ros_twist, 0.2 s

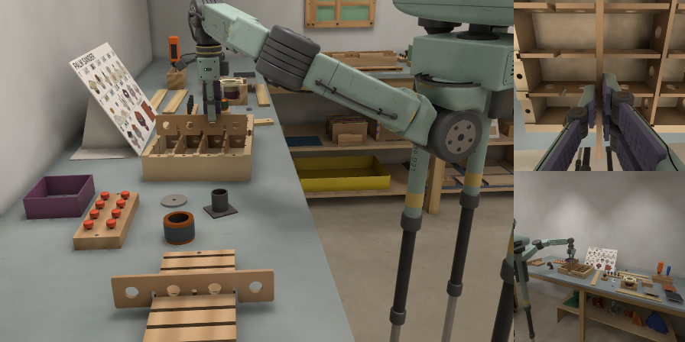R 503 -481 135, 0 0 -100, -56 -83 0, 5. Base. Camera 1038 568 455, -50 -78 -38, -84 54 -1

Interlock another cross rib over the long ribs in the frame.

twist: {linear: {x: 0.000, y: -0.001, z: -0.016}, angular: {x: -0.04, y: -0.05, z: 0.00}}
gripper: {position: 0.000}
cmd_vel: {linear: {x: 0.000, y: 0.000}, angular: {z: 0.00}}
